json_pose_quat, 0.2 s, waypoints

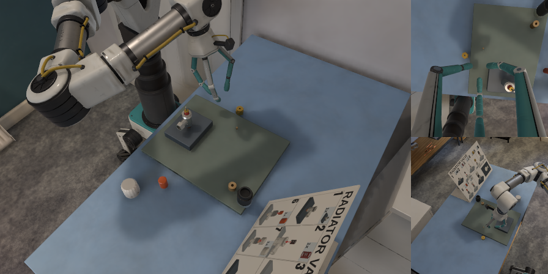R 456 -148 128, 24 3 -97, -42 -90 -14, 39, tips 0 -26 200, 23 13 200, -22 13 199. Base. Camera 817 -674 779, -37 46 -81, 82 57 -5
{"arm": {"position": [0.456, -0.148, 0.128], "rotation": [0.044, -0.967, 0.223, -0.115], "gripper": 0.039, "thumb": [0.000, -0.026, 0.200], "index": [0.023, 0.013, 0.200], "middle": [-0.022, 0.013, 0.199]}, "base": [0.000, 0.000, 0.000]}

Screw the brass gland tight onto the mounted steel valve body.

{"arm": {"position": [0.480, -0.098, 0.090], "rotation": [0.054, -0.983, 0.101, -0.145], "gripper": 0.040, "middle": [-0.022, 0.013, 0.200]}}
